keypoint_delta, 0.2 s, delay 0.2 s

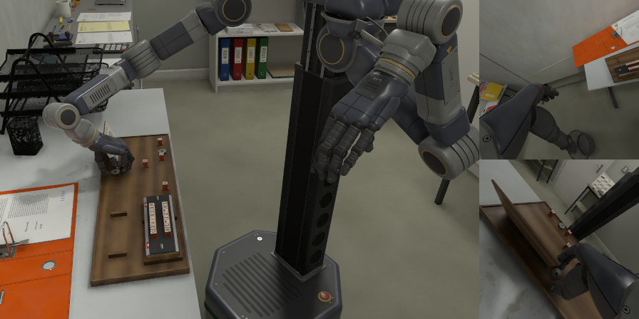R -336 690 1009, 0 100 0, 85 0 53, 33, tips 15 23 125, 24 71 125, 6 71 125, -9 40 66, -21 39 60. L 180 350 570, 0 100 0, 80 0 61, 96, tips 15 12 123, 21 -106 124, 4 -106 125, -13 -107 122, -28 -104 102. Base. Camera 1461, 2 54 84, 100 -4 0

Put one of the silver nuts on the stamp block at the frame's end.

R500501500523501514478501486t500509500i500493500m500493500r500500500l500500500 L500500500500500500500500500 B500500500
